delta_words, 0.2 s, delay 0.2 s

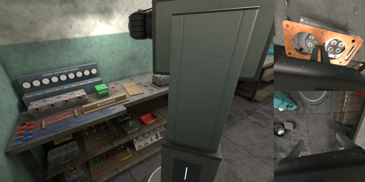R 640 238 837, 0 100 0, -64 0 77, 110. L 209 398 1190, 4 100 -4, 86 -2 51, 10. Base. Camera 1341, -3 45 89, 100 6 0

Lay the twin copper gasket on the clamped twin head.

R left 1 L right 25 down 15 away 16 tipaway 1 cw 1 close 10
